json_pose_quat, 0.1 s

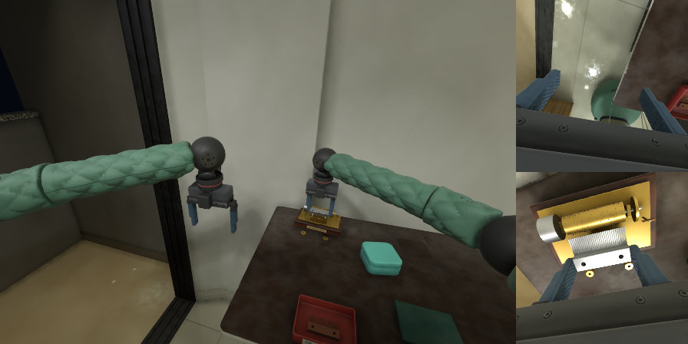R 961 15 835, 0 0 -100, -14 -99 0, 73. L 644 302 934, 0 0 -100, 0 -100 0, 110. Camera 153 30 1332, 88 26 -40, 28 -96 0
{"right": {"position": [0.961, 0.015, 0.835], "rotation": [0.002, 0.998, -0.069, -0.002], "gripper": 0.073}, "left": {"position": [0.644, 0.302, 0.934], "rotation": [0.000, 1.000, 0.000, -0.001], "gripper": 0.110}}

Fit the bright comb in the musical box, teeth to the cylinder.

{"right": {"position": [0.961, 0.015, 0.829], "gripper": 0.063}}
